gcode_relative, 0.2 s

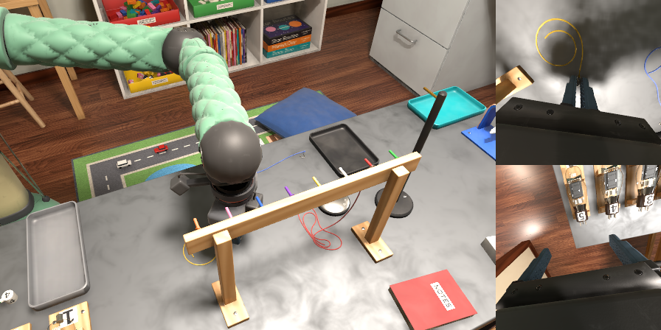R 884 53 178, 0 0 -100, 0 100 0, 110. L 688 704 12, 0 0 -100, -76 65 0, 9. Camera 1037 585 586, -63 26 -73, 40 92 -1

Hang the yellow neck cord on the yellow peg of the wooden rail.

T2 G91 G1 X0.0 Y0.0 Z0.0 A0.0 B0.0 C0.0 S8.6
